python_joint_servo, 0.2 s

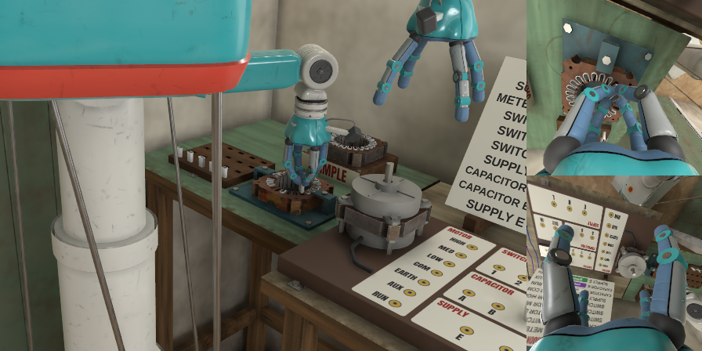R joints 82 22 -80 88 84 -82 -8, 419 -6 322, 0 0 -100, 0 100 0, 126, tips 0 -73 123, 72 0 123, 0 72 123, -72 0 123. L joints 7 6 0 87 5 -94 95, 377 306 71, -1 1 -100, 5 -100 -1, 8, tips 0 10 123, 7 0 123, 0 -11 123, -9 0 123. Torso joints 681. Base. Camera -24 -689 534, 28 87 -40, 96 -28 6
right.servo_j([1.431, 0.377, -1.391, 1.534, 1.467, -1.436, -0.135])
right.gripper.move(0.126)
right.move_thumb(0.000, -0.073, 0.123)
right.move_index(0.072, 0.000, 0.123)
right.move_middle(0.000, 0.072, 0.123)
right.move_ring(-0.072, 0.000, 0.123)
left.servo_j([0.123, 0.101, -0.008, 1.520, 0.091, -1.645, 1.657])
left.gripper.move(0.008)
left.move_thumb(0.000, 0.010, 0.123)
left.move_index(0.007, 0.000, 0.123)
left.move_middle(0.000, -0.011, 0.123)
left.move_ring(-0.009, 0.000, 0.123)
torso.move(0.681)
base.move(0.000, 0.000, 0.000)

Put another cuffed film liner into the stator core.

left.servo_j([0.126, 0.098, -0.006, 1.502, 0.086, -1.631, 1.664])
left.gripper.move(0.000)
left.move_thumb(0.000, -0.010, 0.109)
left.move_index(-0.022, 0.000, 0.100)
left.move_middle(-0.001, 0.019, 0.101)
left.move_ring(0.021, 0.000, 0.098)
